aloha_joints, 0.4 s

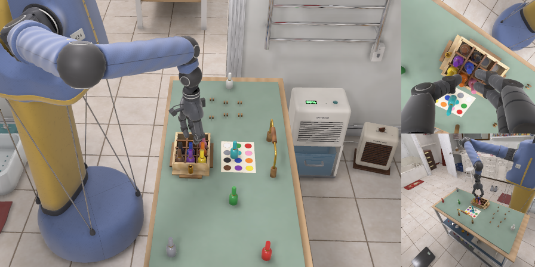R joints 116 38 -120 121 -67 9 35, 655 -185 130, 2 1 -100, -71 71 -1, 26, tips 0 -25 176, 15 24 178, -15 23 178. Torso joints 691. Base. Camera 1113 -1449 1309, -24 71 -66, 95 32 0
[2.020, 0.668, -2.101, 2.116, -1.177, 0.156, 0.606, 0.17, 0.000, -0.025, 0.176, 0.015, 0.024, 0.178, -0.015, 0.023, 0.178, 0.691, 0.000, 0.000, 0.000]

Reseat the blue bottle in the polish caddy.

[2.012, 0.669, -2.103, 2.116, -1.177, 0.154, 0.605, 0.17, 0.000, -0.024, 0.176, 0.015, 0.024, 0.178, -0.015, 0.023, 0.177, 0.691, 0.000, 0.000, -0.001]
